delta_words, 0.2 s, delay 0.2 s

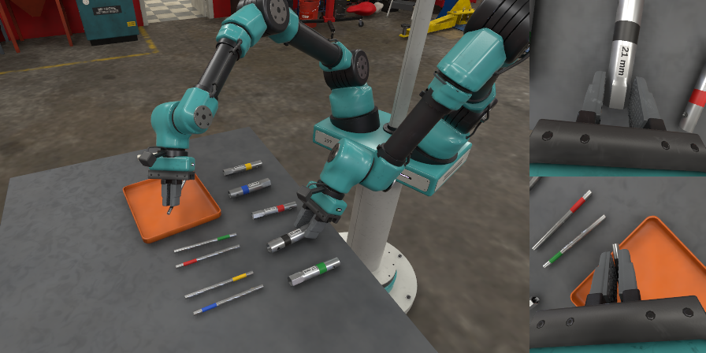R -222 556 654, -4 81 -58, -99 3 11, 7. L 97 620 626, -47 84 -29, -52 0 85, 29. Camera 642, 0 60 80, 100 1 0

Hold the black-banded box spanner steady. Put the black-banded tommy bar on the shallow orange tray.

R left 40 down 40 away 43 cw 6 tipleft 1 close 6 L right 0 close 29
